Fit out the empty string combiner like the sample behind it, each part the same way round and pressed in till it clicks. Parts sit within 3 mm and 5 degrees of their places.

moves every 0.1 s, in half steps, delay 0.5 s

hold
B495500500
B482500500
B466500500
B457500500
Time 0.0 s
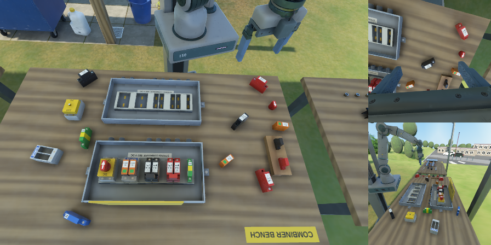C562 R559588353501600500595499531110e525505430

B459500500
B472500500
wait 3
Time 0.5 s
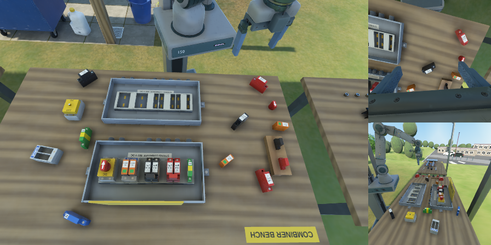C562 R555588363501600500595499531110e521505441

hold
hold
hold
R500502500504508502500
R500502502506520502500
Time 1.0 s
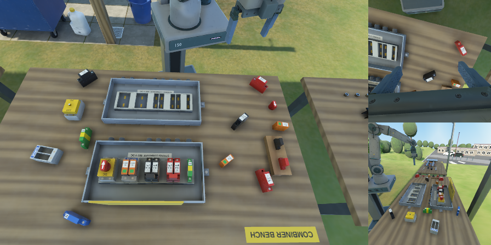C562 R553588370501600500595499531110e519505447

R500504502512534502500
R500504502516544501500
R502506502520552501500
R504506502522556501500
R504506502522558499500
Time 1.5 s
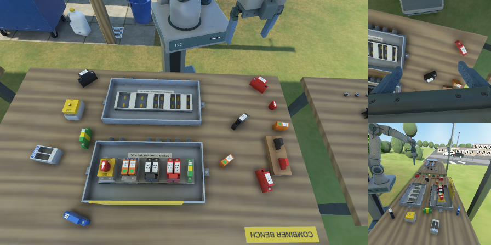C562 R553588370500600502597499525110e520505446

R504506502522560495500
R506504502520558491500
R506504500520558491500
R508504500520558489500
R510504500517558487500
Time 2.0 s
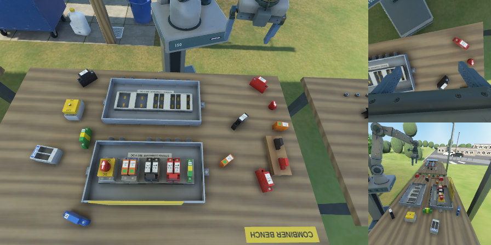C562 R554590370504598519598500480110e524507439

R508504498515558485500
R510504496513558483500
R510504496513558481500
R510504494511558480500
R508502492507558480500
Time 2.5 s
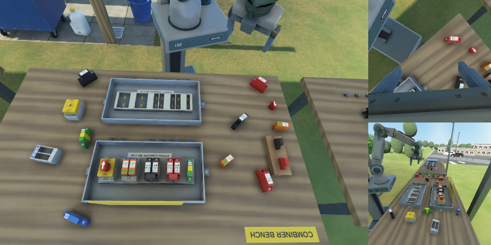C562 R555591370525592528575500434110e523508436

R508502492505558480500
R508502492503558478500
R508504490503558478500
R505502486499556478500
R503502486497556478500
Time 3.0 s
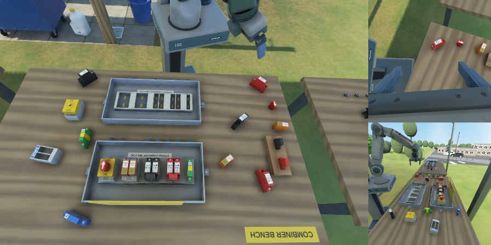C562 R558592369552583518532500405110e519507439

R502502488495550480500
R502502490495542484500
R502500492496530490500
R502500496498520494500
R500500498498510496500
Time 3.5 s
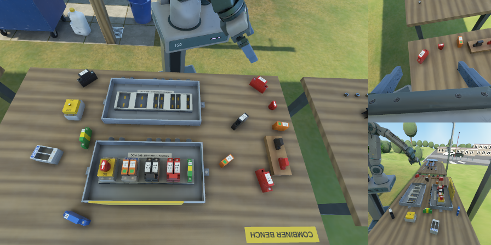C562 R559592366569571487481500402110e513504448

hold
R500498500500500500500
hold
hold
R500512488500502500460
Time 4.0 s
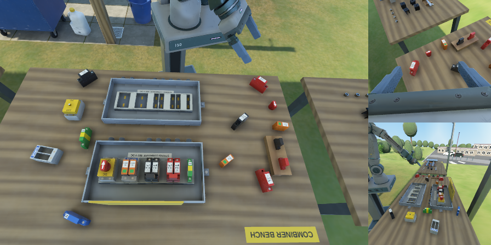C562 R560593364569564468458500409110e511503454

R499526474500506500460
R498546454500514500462
R498562440500520500500
R497576430500528500500
R497584426500532500500
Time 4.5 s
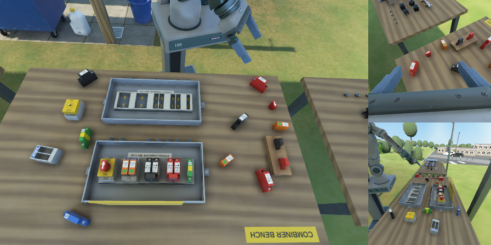C562 R560593363569564467457500410098e511503453

R497586428498534500500e555536420
R497584432498532500500
R500574440500528502500
R500560452500522500500
R503542468498514500500
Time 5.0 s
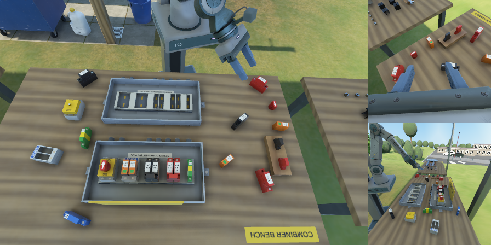C562 R559609348562564455441501419060e520508436

R505528480498508500500
R504512492
hold
R500498500
hold
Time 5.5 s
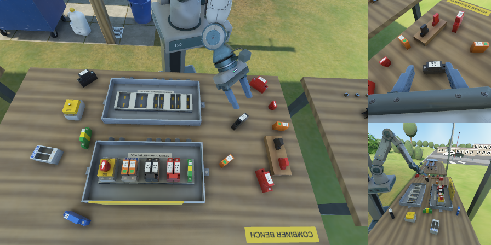C562 R559627334551564443425500434060e531517420

hold
hold
R502514494
R505528484
R511544476
R517548473
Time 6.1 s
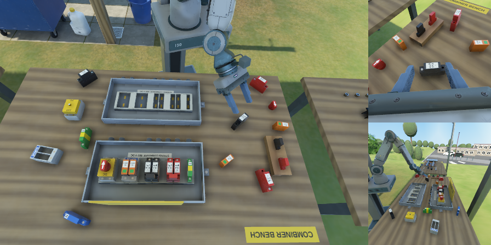C562 R559629333550564442424500435060e533519418

R517540477
R513528485
R506512494
R500504498
hold
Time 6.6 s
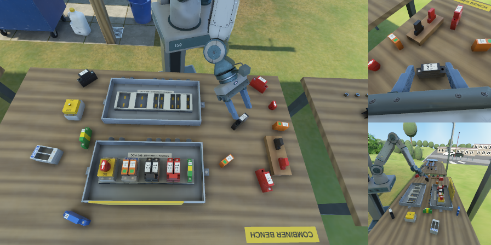C562 R561636329550564442424500435060e537525411

R498500500500500500460
R500500500500500500460
R500500500500500500460
R500500500500500500490
R500500500500500500490
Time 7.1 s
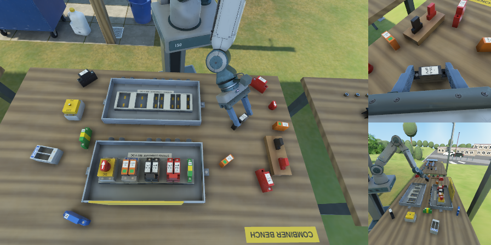C562 R563640327550564442424500435060e539528408

R500500500500500500490
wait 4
R494484502
R484468505500496500500
R456456512500486500500
R429454519500476500500
R405460526500470500500
R393468530502466500500
R387476533502464500500e441498486
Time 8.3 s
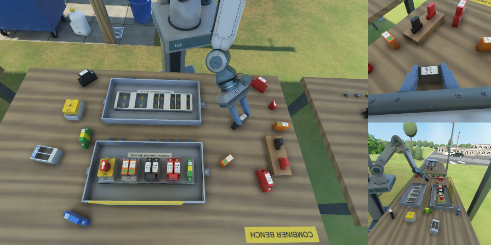C562 R563638327550564442424500435041e537526410

R385480533502462500500e447506478
R383484535500462500500e447514472
R383488535500462500500
R381492535502462500500
R381496533502462500500
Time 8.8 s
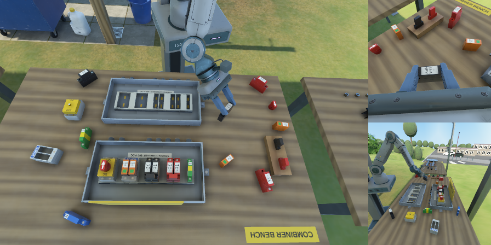C562 R542628333562564455441500419041e521521411

R383502533500462498500
R385506533500464498500
R399512530500468500500
R417518523502474502500
R449524516500482500500
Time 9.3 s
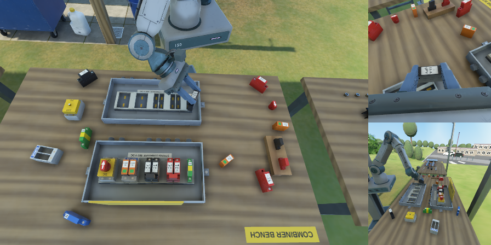C562 R512625342573565477470500404041e506525403

R472522509500490500500
R490514504
hold
hold
hold
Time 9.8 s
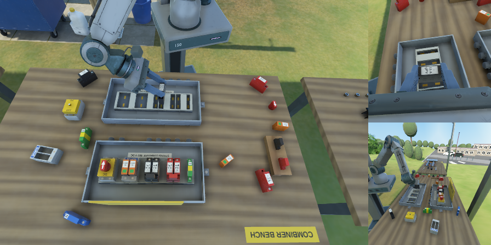C562 R487627349576564499498500400041e493535395

R500500500
hold
R498504498
R496508496
R496510496500500498500
R496510498
R496510498
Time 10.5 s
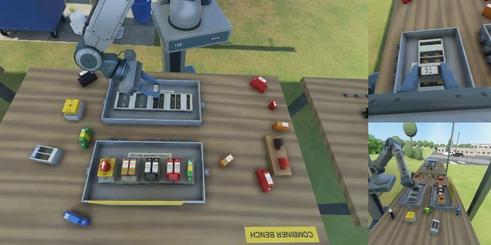C562 R485630350577564500501500400041e492537394

R494510496498502500500
R496510496
R498512500
R500512500e504510490
R500512500
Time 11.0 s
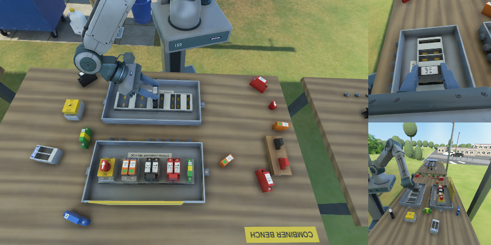C562 R484632349577564500501500400041e490539392

R500512500
R500512500
R500512500
R500514500
R500518500
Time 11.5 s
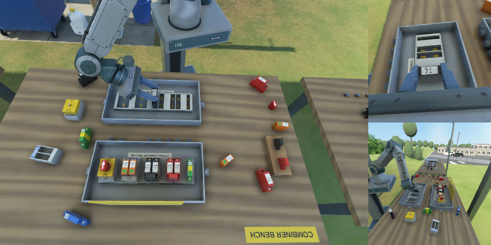C562 R483635349577564499500499400041e490541391

R500524500
R502528500
R500532500
R500502498
R500502498500500502500
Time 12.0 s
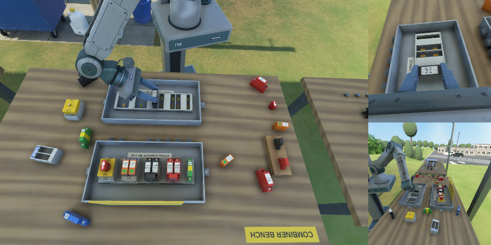C562 R483637349578563499500499400041e489542390

hold
hold
hold
hold
R500500500500500500500
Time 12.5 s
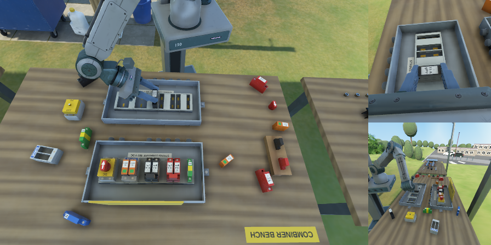C562 R483637349578563499500499400041e489542390

hold
hold
hold
R500500500500500500510
hold
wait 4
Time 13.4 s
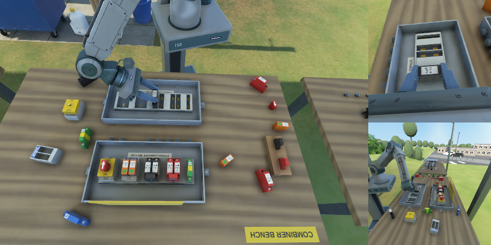C562 R483637349578563499500499400043e489542390

R494486498500500502500
R488472498502502502500
R482466497500508502500
R478472495500516500500
R472480489500532500500
R465486485500546500537
R461488484500554502500
R459492484502558502500
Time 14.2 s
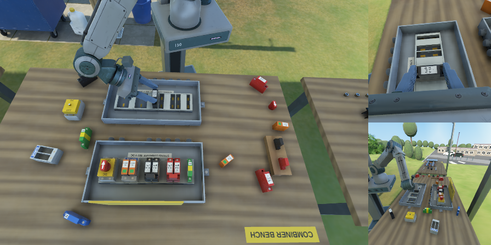C562 R481633349577564499499500400051e489540392

R459494482502558502500
R459496482500558502500
R457498484500560502500e515478519
R455498484500560502500
R457498484502558502500
